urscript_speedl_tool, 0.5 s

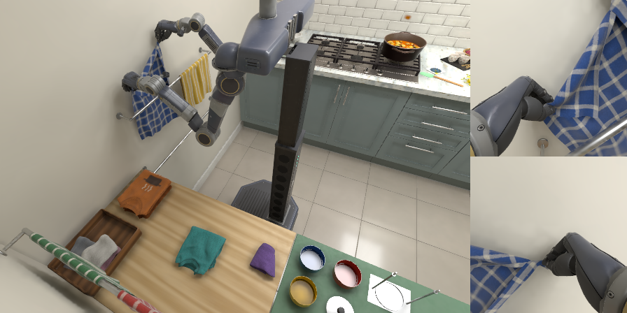R -424 501 1273, -62 77 15, -75 -64 19, 0, tips 11 48 122, 19 45 124, 3 54 128, -13 47 122, -28 49 109. L -536 619 1028, -51 77 37, 63 63 -46, 0, tips 14 -39 125, 22 -52 126, 3 -50 126, -13 -46 122, -28 -49 110. Base. Camera 1899, -4 75 66, 100 6 0

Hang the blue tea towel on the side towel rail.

speedl(in_tool([0.024, -0.014, -0.024, 0.01, -0.01, -0.01]), a=5) # right
rq_move(255) # right
set_thumb([-0.001, -0.008, 0.004]) # right
set_index([0.000, 0.005, 0.002]) # right
set_middle([-0.001, 0.003, 0.001]) # right
set_ring([0.000, 0.000, 0.000]) # right
set_little([0.000, 0.000, 0.000]) # right
speedl(in_tool([-0.013, 0.018, -0.028, -0.06, 0.00, 0.00]), a=5) # left
rq_move(255) # left
set_thumb([0.000, 0.000, 0.000]) # left
set_index([0.000, 0.000, 0.000]) # left
set_middle([0.000, 0.000, 0.000]) # left
set_ring([0.000, 0.000, 0.000]) # left
set_little([0.000, 0.000, 0.000]) # left
set_base([0.000, 0.000, 0.000])
